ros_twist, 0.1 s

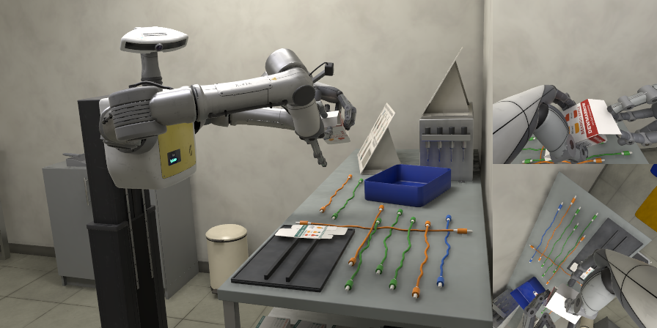R 622 -122 372, 5 98 -21, 11 -21 -97, 63, tips 15 28 134, 25 64 135, 5 150 123, -11 65 131. L 619 -42 355, 18 -47 -86, -97 -25 -7, 63, tips 12 -10 134, 26 -88 135, 8 -91 135, -11 -46 60. Base. Camera 945 -1412 563, -38 90 -21, 92 37 -7

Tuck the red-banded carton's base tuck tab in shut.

right_twist: {linear: {x: 0.017, y: 0.025, z: -0.038}, angular: {x: 0.48, y: -0.02, z: 0.08}}
right_gripper: {position: 0.062}
right_thumb: {thumb_x: 0.000, thumb_y: 0.000, thumb_z: 0.000}
right_index: {index_x: 0.000, index_y: 0.000, index_z: 0.000}
right_middle: {middle_x: 0.000, middle_y: 0.000, middle_z: 0.000}
right_ring: {ring_x: 0.000, ring_y: 0.000, ring_z: 0.000}
left_twist: {linear: {x: 0.000, y: 0.000, z: 0.000}, angular: {x: 0.00, y: 0.00, z: 0.00}}
left_gripper: {position: 0.048}
left_thumb: {thumb_x: 0.000, thumb_y: 0.000, thumb_z: 0.000}
left_index: {index_x: 0.000, index_y: 0.000, index_z: 0.000}
left_middle: {middle_x: 0.000, middle_y: 0.000, middle_z: 0.000}
left_ring: {ring_x: 0.000, ring_y: 0.000, ring_z: 0.000}
cmd_vel: {linear: {x: 0.000, y: 0.000}, angular: {z: 0.00}}
